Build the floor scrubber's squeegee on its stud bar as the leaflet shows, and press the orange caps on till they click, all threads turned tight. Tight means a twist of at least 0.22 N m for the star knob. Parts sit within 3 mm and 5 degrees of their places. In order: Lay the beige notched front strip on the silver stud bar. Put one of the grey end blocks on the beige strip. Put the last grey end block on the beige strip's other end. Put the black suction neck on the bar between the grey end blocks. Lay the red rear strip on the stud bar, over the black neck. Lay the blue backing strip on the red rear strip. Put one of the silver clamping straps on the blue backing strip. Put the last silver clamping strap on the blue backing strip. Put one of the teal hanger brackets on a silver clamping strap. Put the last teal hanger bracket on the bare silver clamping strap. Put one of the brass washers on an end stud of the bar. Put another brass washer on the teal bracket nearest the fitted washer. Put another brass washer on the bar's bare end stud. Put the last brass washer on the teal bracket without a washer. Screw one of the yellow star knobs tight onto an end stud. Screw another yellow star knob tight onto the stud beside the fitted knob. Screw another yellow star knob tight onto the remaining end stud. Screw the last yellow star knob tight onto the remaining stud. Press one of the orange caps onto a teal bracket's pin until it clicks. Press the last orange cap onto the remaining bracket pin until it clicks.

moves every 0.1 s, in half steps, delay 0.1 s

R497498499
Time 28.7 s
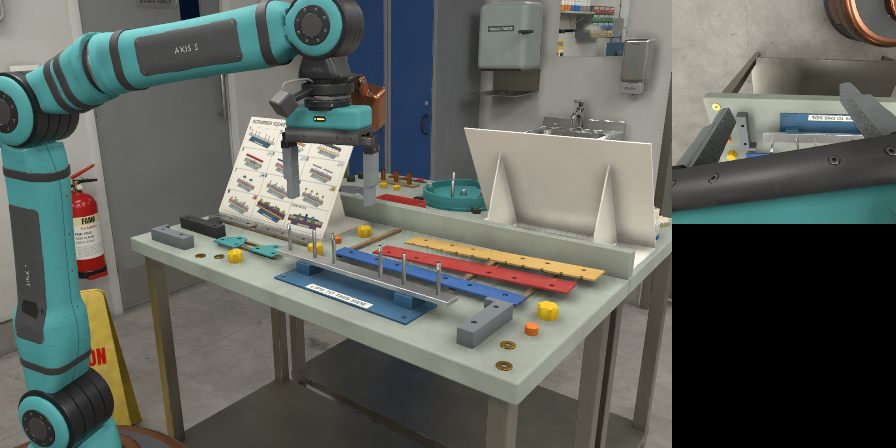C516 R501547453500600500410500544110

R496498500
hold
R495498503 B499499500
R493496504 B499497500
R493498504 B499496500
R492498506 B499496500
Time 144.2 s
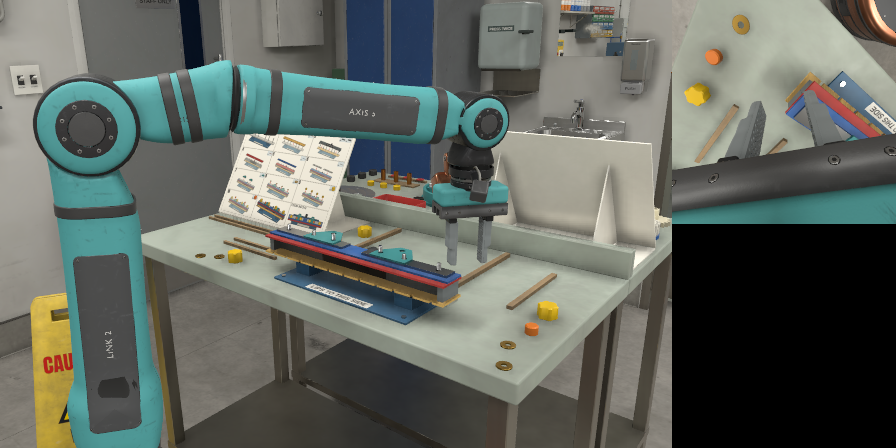C516 R556582483499600501402500482041

R560606425498544498500
R535616452498528498500
R517604476498514498500
R504578489
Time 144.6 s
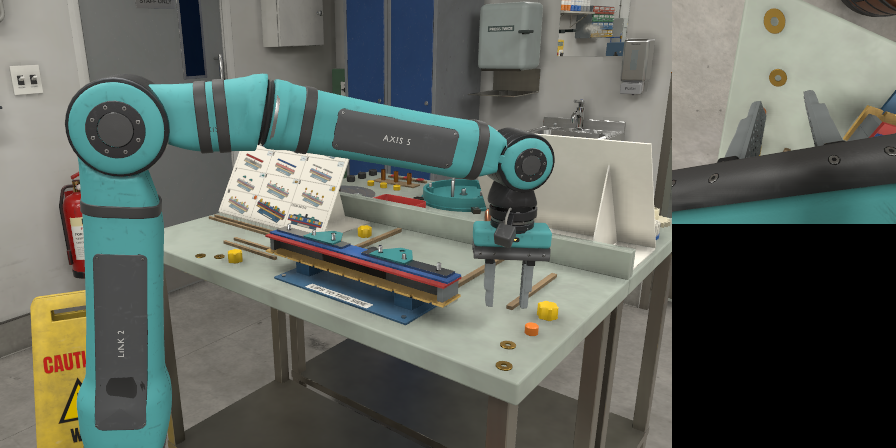C516 R570597467499600501401499516041

R499546496500502498500
hold
hold
hold
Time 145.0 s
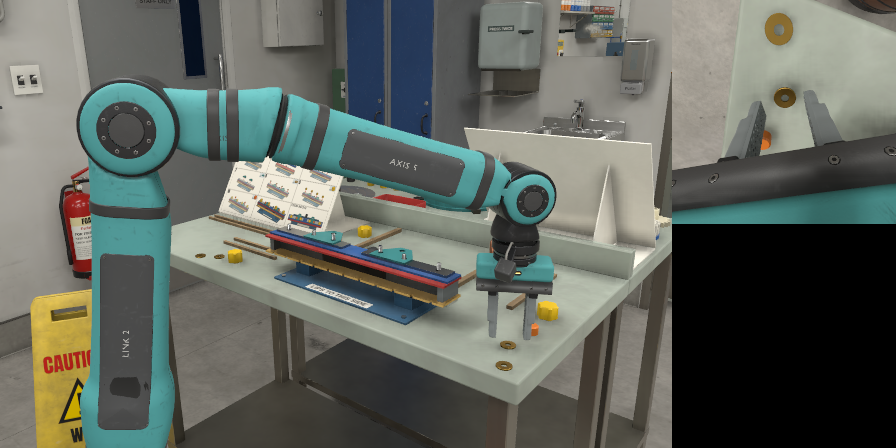C516 R571607466500600500402500519041

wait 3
R498496500
hold
hold
R498510500
R496522501
R496526501
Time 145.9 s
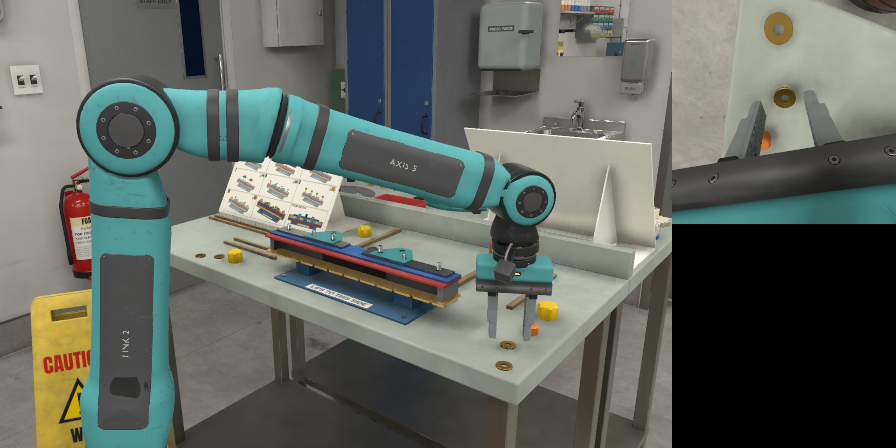C516 R571608466500600500402500519041

R498518498
R498508498
hold
hold
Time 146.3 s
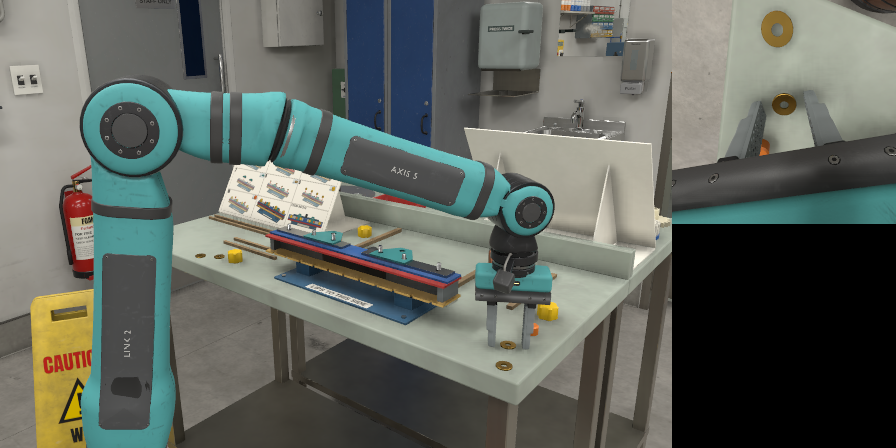C516 R571612466500600500402500519041

R498498498500500500460
hold
hold
hold
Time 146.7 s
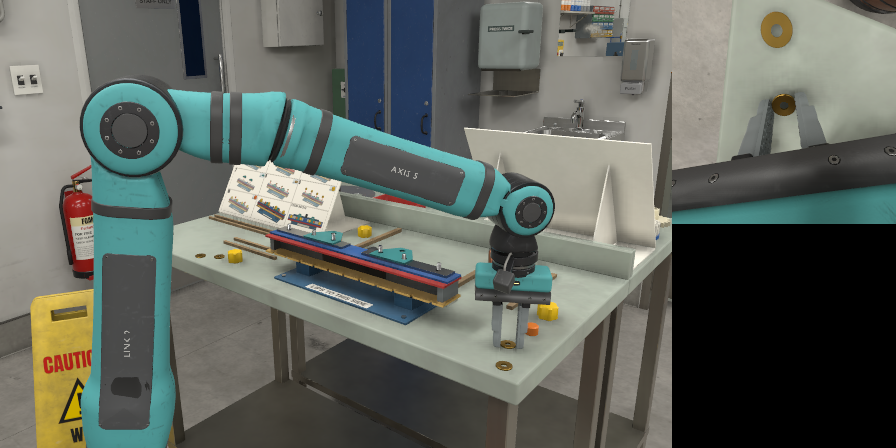C516 R571611466500600500402500519024

hold
hold
R498476500
R496452501
R494414503500496500500
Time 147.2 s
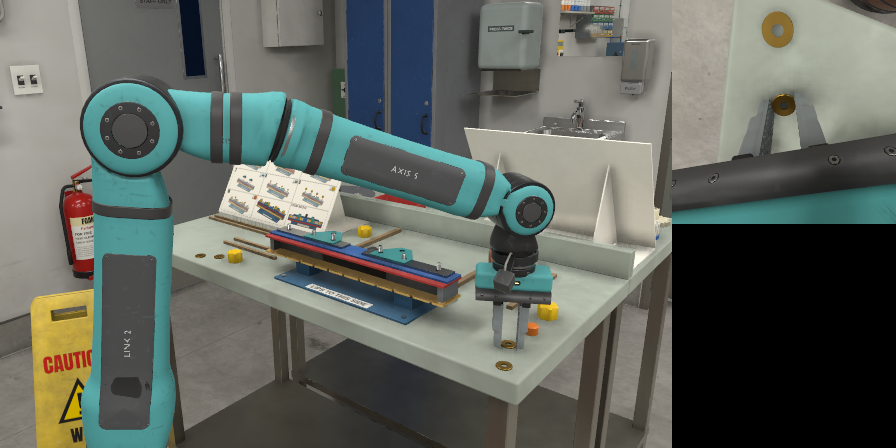C516 R571610466500600500402500519024

R491388508500492500500
R483370517500480500500
R471368531500466500500
R452392556500442500500
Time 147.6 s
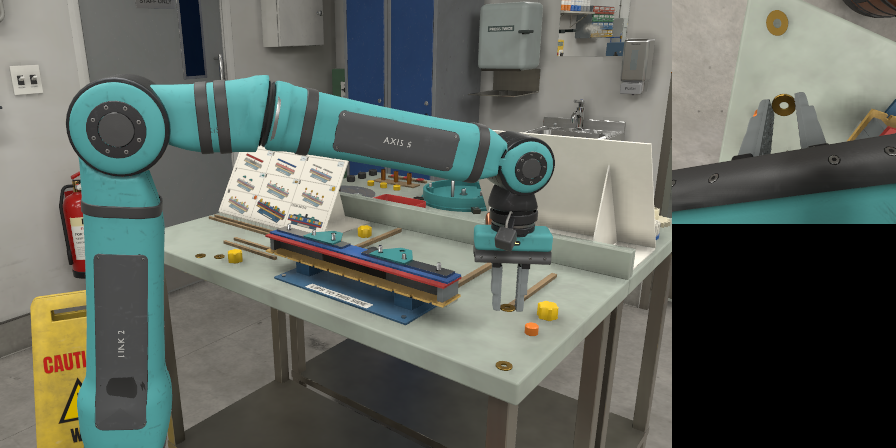C516 R569593468500600500401500513024

R433424577500420500500
R420462591500404500500
R415482598500398500500
R417498593501402502500
